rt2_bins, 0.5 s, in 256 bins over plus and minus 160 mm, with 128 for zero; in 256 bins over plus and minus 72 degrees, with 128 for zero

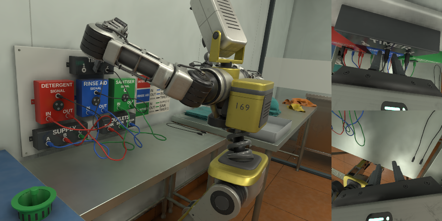R 298 -306 278, 13 34 -93, 41 -87 -26, 30. L 553 157 379, 59 -5 -81, -9 -100 0, 28. Base. Camera -264 831 460, 54 -81 -24, -82 -57 8

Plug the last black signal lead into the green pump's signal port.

0 128 124 120 127 126 141 185 116 131 140 128 128 128 187 128 128 128
